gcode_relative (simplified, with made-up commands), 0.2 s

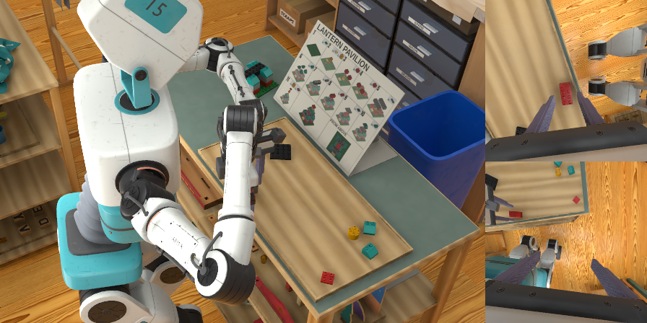R 240 -259 1063, 0 0 -100, 0 -100 0, 128. L 352 44 814, 0 1 -100, -100 -9 0, 55. Base. Camera -18 -1163 2146, 20 68 -70, 97 -25 3

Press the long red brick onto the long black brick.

T2 G91 G1 X-0.2 Y-1.0 Z-8.4 A-0.3 B0.1 C-0.4 S55.3
